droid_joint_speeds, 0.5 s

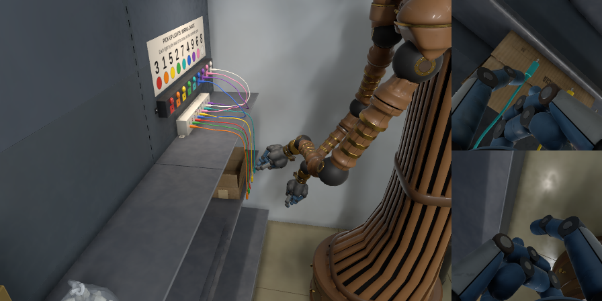R joints 90 28 -135 62 11 -31 -108, 442 -324 381, 30 -2 -95, -82 50 -27, 0, tips 0 28 136, 20 1 179, 0 -25 91, -20 0 178. L joints 7 25 -87 80 -28 -66 82, 611 -203 706, 79 -13 -60, -59 10 -80, 0, tips 0 -28 135, 18 0 179, 0 26 90, -18 0 179. Torso joints 398. Base. Camera 379 1309 1641, 23 -85 -48, -97 -23 -5

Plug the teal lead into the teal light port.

[0.01, 0.00, 0.00, 0.01, 0.00, 0.00, 0.00, 1.00, 0.000, 0.000, 0.000, 0.000, 0.000, 0.000, 0.000, 0.000, 0.000, 0.000, 0.000, 0.000, -0.12, 0.08, 0.05, -0.16, 0.04, 0.08, 0.10, 1.00, 0.000, 0.000, 0.000, 0.000, 0.000, 0.000, 0.000, 0.000, 0.000, 0.000, 0.000, 0.000, -0.001, 0.000, 0.000, 0.000]
